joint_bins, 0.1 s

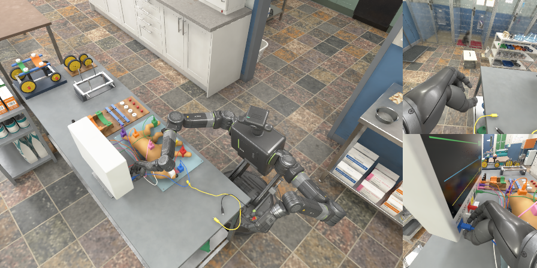R joints 113 33 -96 80 -139 96 -35, 721 -295 135, 68 -7 -73, 0 -100 9, 9, tips 15 30 124, 15 64 125, 7 43 74, -10 40 66, -22 39 59. L joints 110 79 -61 114 92 -71 72, 500 300 253, 24 -63 -74, -94 -34 -1, 15, tips 15 -26 124, 15 -68 126, 6 -43 74, -10 -40 66, -21 -39 59. Torso joints 151. Base. Camera 1034 494 1446, -47 -45 -76, -73 68 5

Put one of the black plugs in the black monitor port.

128 128 128 128 128 128 128 20 129 130 128 128 126 128 128 128 128 128 128 128 128 128 128 128 128 128 128 128 128 128 40 128 128 128 128 128 128 128 128 128 128 128 128 128 128 128 128 128 128 128
